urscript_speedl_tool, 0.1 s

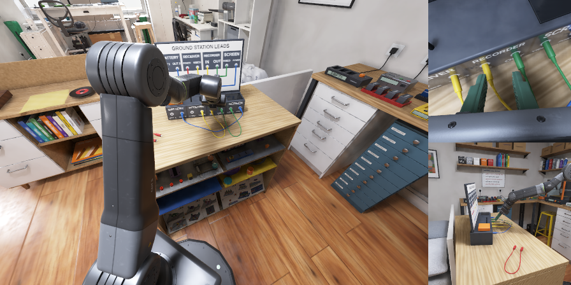R 5 458 716, 7 80 59, 99 0 -11, 34. Base. Head -60 45. Camera 540, 0 71 71, 100 0 0

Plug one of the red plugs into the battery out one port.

speedl(in_tool([-0.085, -0.146, -0.049, -0.48, -0.04, 0.71]), a=5)
rq_move(177)
set_base([0.000, 0.000, 0.00])
set_head([0.00, 0.00])
